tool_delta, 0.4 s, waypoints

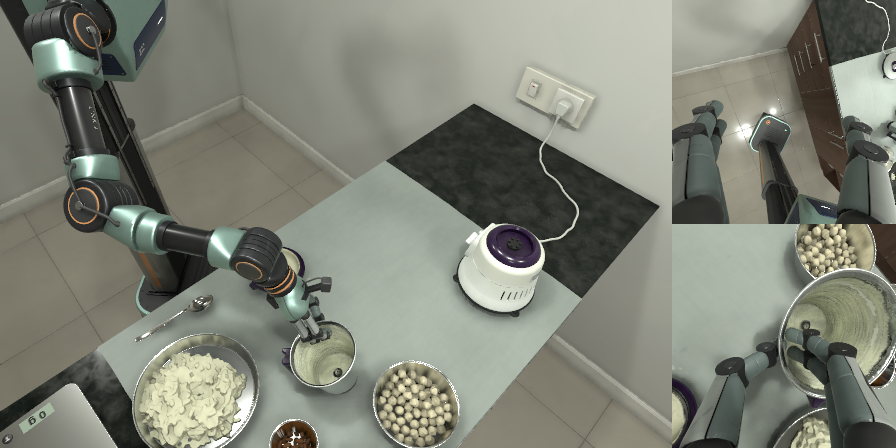R -15 820 406, 46 88 -14, 2 -17 -99, 0, tips 0 -5 145, 12 9 146, -12 11 146. L -244 405 1349, 40 91 -8, 36 -23 -90, 126, tips 0 75 145, 12 -74 147, -12 -74 147. Camera 940, 1 77 64, 100 -2 0

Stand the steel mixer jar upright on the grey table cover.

R513500510502479497501t500519489i500485493m500485493 L500499500500500500500
